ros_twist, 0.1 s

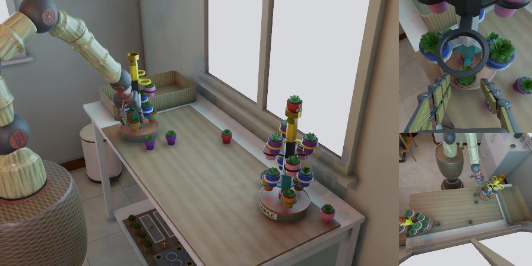R 613 92 138, 41 31 -86, 59 -81 -1, 60. Base. Camera -471 -1129 992, 68 54 -50, 61 -79 -2

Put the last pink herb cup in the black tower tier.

twist: {linear: {x: -0.103, y: -0.200, z: 0.140}, angular: {x: -0.03, y: 0.12, z: -0.07}}
gripper: {position: 0.060}
cmd_vel: {linear: {x: 0.000, y: 0.000}, angular: {z: 0.00}}
